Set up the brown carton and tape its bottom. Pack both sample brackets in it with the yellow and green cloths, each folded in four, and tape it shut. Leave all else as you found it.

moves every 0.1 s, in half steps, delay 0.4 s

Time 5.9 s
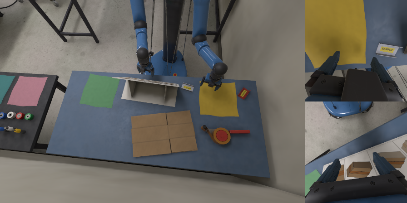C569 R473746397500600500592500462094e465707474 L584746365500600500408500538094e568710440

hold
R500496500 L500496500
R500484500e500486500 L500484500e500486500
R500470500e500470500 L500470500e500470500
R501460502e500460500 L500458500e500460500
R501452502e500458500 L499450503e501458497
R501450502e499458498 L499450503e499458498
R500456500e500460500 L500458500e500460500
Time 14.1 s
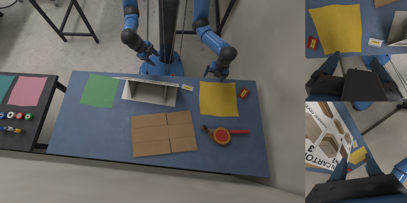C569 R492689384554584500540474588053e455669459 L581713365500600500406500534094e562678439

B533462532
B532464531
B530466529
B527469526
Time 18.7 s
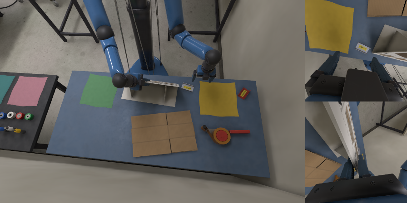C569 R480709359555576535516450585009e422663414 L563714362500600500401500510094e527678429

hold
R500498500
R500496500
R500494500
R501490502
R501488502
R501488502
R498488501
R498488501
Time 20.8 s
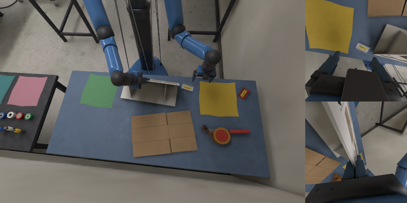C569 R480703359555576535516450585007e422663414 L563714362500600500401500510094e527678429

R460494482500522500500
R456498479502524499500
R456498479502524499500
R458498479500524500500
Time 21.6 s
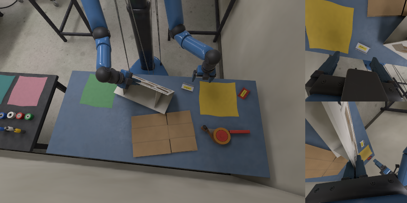C569 R467697353561576520537450578007e414667418 L563714362500600500401500510094e527678429

R457498481500524500500
R459498480502524499500
R460498482502524499500
R458498483500524500500
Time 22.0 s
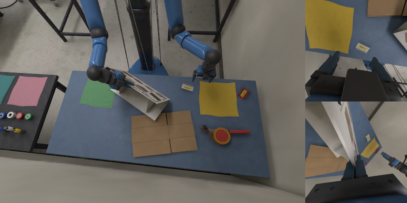C569 R456697348564576506553450568007e409670421 L563714362500600500401500510094e527678429

R457498481500526500500
R460496482500526500500
R461498484500524500500
R459498485502524499500
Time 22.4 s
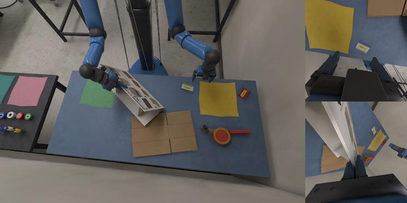C569 R448697344564576495564450558007e405672424 L563714362500600500401500510094e527678429

R458496483502524499500
R461498484500524500500
R461498484500526500500
R459498485502524499500
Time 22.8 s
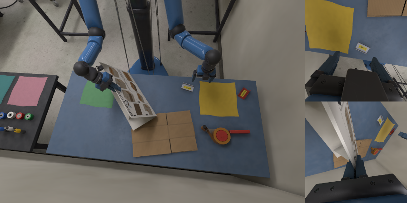C569 R438697340561577481575450543007e402674428 L563714362500600500401500510094e527678429

R461496484499524498500
R462498486499524498500
R462498488500524500500
R462498486500524500500
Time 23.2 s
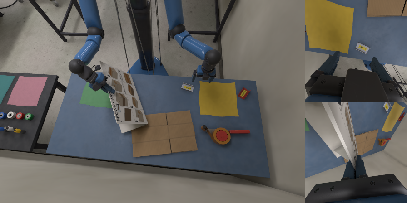C569 R428697336556577469583450527007e400676430 L563714362500600500401500510094e527678429

R462496486500526500500
R462498488501526497500
R464498487501524497500
R462498486500524500500
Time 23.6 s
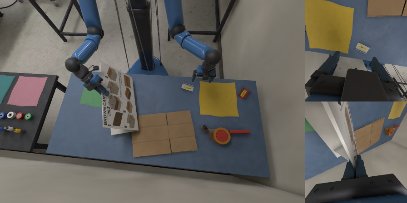C569 R419697333549577459586451511007e398677433 L563714362500600500401500510094e527678429

R463496485500524500500
R464498487500524500500
R465498488499524498500
R467496488499524498500
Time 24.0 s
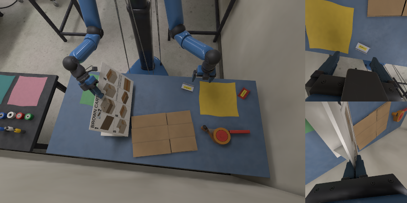C569 R412697330542576451586450496007e397677434 L563714362500600500401500510094e527678429

R467496488500524500500
R464496487500526500500
R464498487499526498500
R466498486499524498500
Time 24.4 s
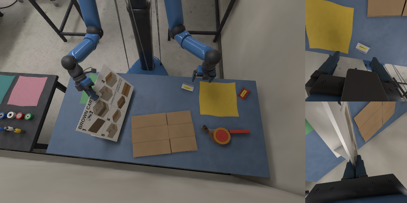C569 R403697327531576444584450479007e397678435 L563714362500600500401500510094e527678429

R467498488500524500500
R469496487500524500500
R471496488499524498500
R470498488499524498500
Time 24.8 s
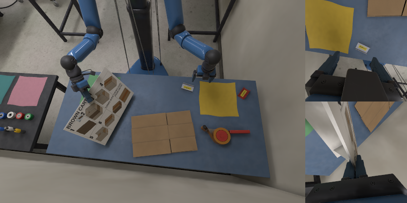C569 R395697324519576438578450463007e397678435 L563714362500600500401500510094e527678429

R469498487499524498500
R469496487500524500500
R469496487500524500500
R470498486499524498500
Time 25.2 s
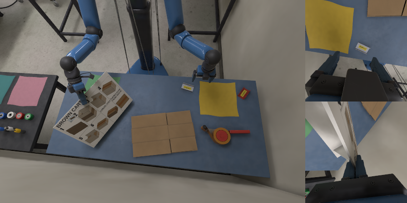C569 R388697321507576436570450448007e396677434 L563714362500600500401500510094e527678429

R470496486499524498500
R470496486500524500500
R472496485500524500500
R473498487499524498500
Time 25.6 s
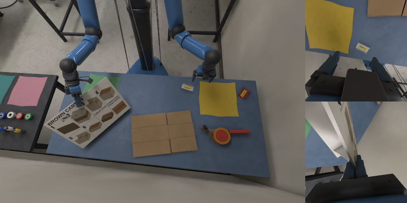C569 R380697317493576436557450434007e396676431 L563714362500600500401500510094e527678429

R472496485499524498500
R472496485500524500500
R472496485498524501500
R473498487497524499500
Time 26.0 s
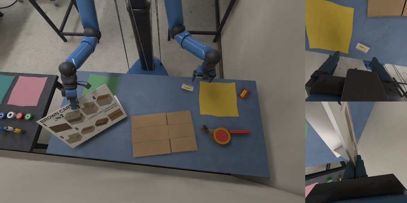C569 R373697314480577439543451425007e396673427 L563714362500600500401500510094e526678429

R474496484499524498500
R474496484499524498500
R474498484499524498500
R473498482500524500500
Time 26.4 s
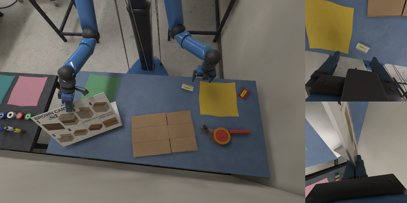C569 R366697310468576443528450418007e396670422 L563714362500600500401500510094e526678429

R475496481500524500500
R479498484497524499500
R479504486497522499500
R481514489500516500500
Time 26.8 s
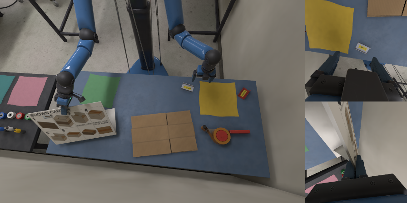C569 R360697306459577451511450414007e395666415 L563714362500600500401500510094e526678429

R487522493500510500500
R494528496499506498500
R497528499
R498522501
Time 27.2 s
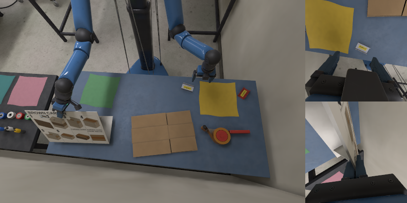C569 R355698303450576459495450413007e394659407 L563714361500600500401500510094e526678429

R501514502
hold
R503500501498500501500
hold
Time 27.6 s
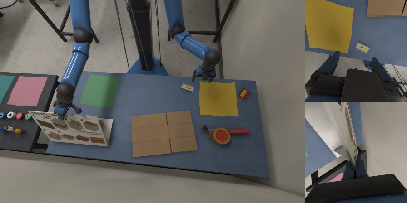C569 R353705302449577461492451414007e394656404 L563714361500600500401500510094e526678429

R501498502
hold
hold
hold
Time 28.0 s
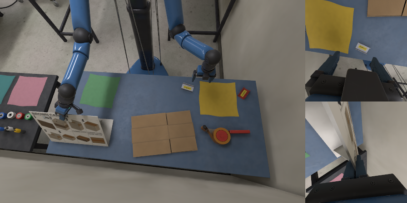C569 R353707302448576461492450414007e394655404 L563714362500600500401500510094e527678429

R500500500
hold
R501500502
R501502502
R501504502
R500502500
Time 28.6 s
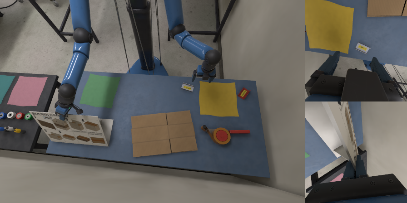C569 R353707302449576461492450414007e394656404 L563714362500600500401500510094e527678429

R500502500
hold
R501498502
R501500502
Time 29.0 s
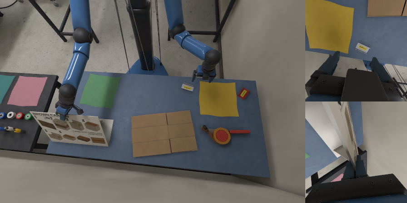C569 R353708302449576461492450414007e394656404 L563714362500600500401500510094e527678429

hold
hold
hold
R500498500500502500530
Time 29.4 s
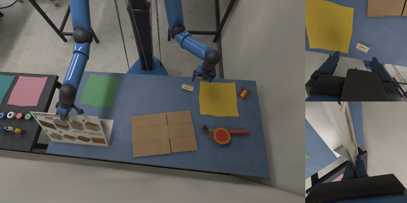C569 R353708302449576461492450414007e394655404 L563714361500600500401500510094e527678429

hold
hold
hold
hold
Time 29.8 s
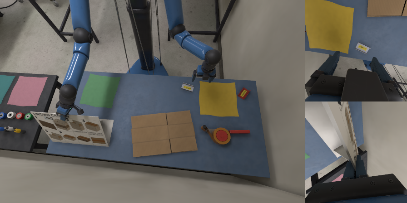C569 R353709302449576461492450414007e394655404 L563714362500600500401500510094e527678429

hold
hold
hold
R504496503
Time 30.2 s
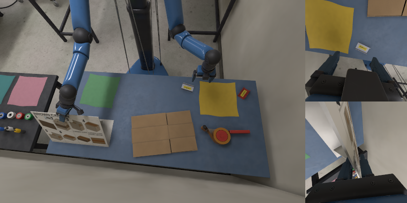C569 R353708302448576461491450414032e394655404 L563714362500600500401500510094e527678429

R508490507
R513482512500498500500
R517474516
R521466519
R524464521
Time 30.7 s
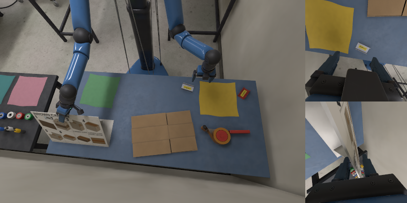C569 R354708302448576461491450414037e394655404 L563714362500600500401500510094e527678429

R528464524501496502500
R530466528503492501497
R532470533505486502500
R536476536508480503500
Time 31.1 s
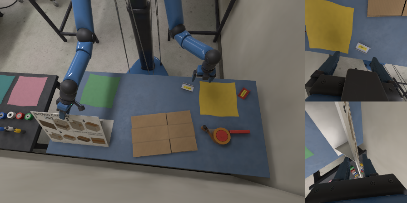C569 R357703305449576460492450414037e396660408 L563714362500600500401500510094e527678429

R538480541513474503500
R540480545513472503495
R541484546513470503500
R540488545513468503497
